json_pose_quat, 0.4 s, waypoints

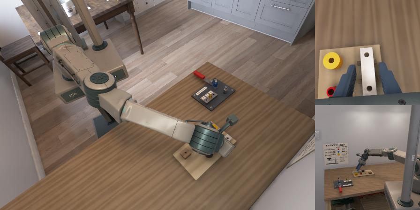R 681 419 49, -12 52 -84, 98 22 0, 38. Camera 868 159 675, -60 15 -79, 42 89 -16
{"arm": {"position": [0.681, 0.419, 0.049], "rotation": [0.220, -0.601, -0.748, -0.174], "gripper": 0.038}}

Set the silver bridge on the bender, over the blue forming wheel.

{"arm": {"position": [0.680, 0.419, 0.031]}}
